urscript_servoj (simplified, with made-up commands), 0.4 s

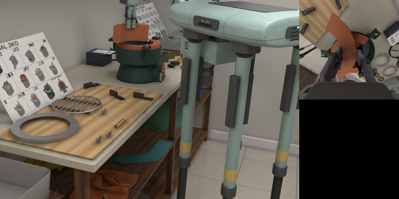R joints 41 121 -67 76 116 -116 -35, 716 39 291, 4 0 -100, 99 -13 4, 39. Torso joints 601. Base. Camera -934 1023 606, 78 -53 -35, -55 -83 3
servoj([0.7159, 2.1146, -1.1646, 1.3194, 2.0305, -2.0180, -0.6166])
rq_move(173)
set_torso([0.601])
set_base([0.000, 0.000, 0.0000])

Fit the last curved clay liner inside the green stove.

servoj([0.6400, 2.1181, -1.3008, 0.9721, 1.8835, -2.0150, -0.8449])
rq_move(198)
set_base([0.000, 0.000, 0.0001])
